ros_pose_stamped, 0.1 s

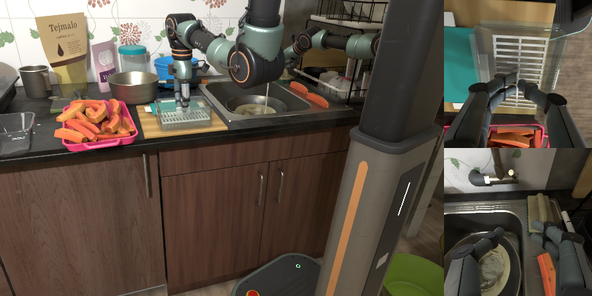R 600 -379 922, 77 -23 -60, -28 -96 0, 43, tips 0 -31 145, 12 29 146, -12 29 146. L 434 215 890, 0 0 -100, -95 31 0, 0, tips 0 7 145, 12 -9 146, -12 -9 146. Base. Camera -399 689 1238, 71 -54 -46, -59 -81 3
right_pose: {position: {x: 0.5995, y: -0.3789, z: 0.9222}, orientation: {x: 0.885, y: -0.129, z: 0.443, w: 0.063}}
right_gripper: {position: 0.0426}
right_thumb: {thumb_x: 0.0000, thumb_y: -0.0305, thumb_z: 0.1453}
right_index: {index_x: 0.0115, index_y: 0.0290, index_z: 0.1464}
right_middle: {middle_x: -0.0115, middle_y: 0.0292, middle_z: 0.1464}
left_pose: {position: {x: 0.4335, y: 0.2155, z: 0.8899}, orientation: {x: 0.589, y: -0.808, z: 0.000, w: 0.002}}
left_gripper: {position: 0.0000}
left_thumb: {thumb_x: 0.0000, thumb_y: 0.0069, thumb_z: 0.1446}
left_index: {index_x: 0.0115, index_y: -0.0087, index_z: 0.1460}
left_middle: {middle_x: -0.0115, middle_y: -0.0087, middle_z: 0.1460}
base: {forward: 0.0000, left: 0.0000, turn_left: 0.000}

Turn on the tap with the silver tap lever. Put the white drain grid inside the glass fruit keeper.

right_pose: {position: {x: 0.5465, y: -0.3708, z: 0.9145}, orientation: {x: 0.901, y: -0.135, z: 0.407, w: 0.061}}
right_gripper: {position: 0.0428}
right_thumb: {thumb_x: 0.0000, thumb_y: -0.0307, thumb_z: 0.1450}
right_index: {index_x: 0.0115, index_y: 0.0291, index_z: 0.1461}
right_middle: {middle_x: -0.0115, middle_y: 0.0291, middle_z: 0.1465}
left_pose: {position: {x: 0.4334, y: 0.2152, z: 0.8752}, orientation: {x: 0.590, y: -0.808, z: 0.001, w: 0.000}}
left_gripper: {position: 0.0001}
left_thumb: {thumb_x: 0.0000, thumb_y: -0.0072, thumb_z: 0.1376}
left_index: {index_x: 0.0115, index_y: 0.0041, index_z: 0.1401}
left_middle: {middle_x: -0.0115, middle_y: 0.0042, middle_z: 0.1401}
base: {forward: 0.0000, left: 0.0002, turn_left: 0.000}
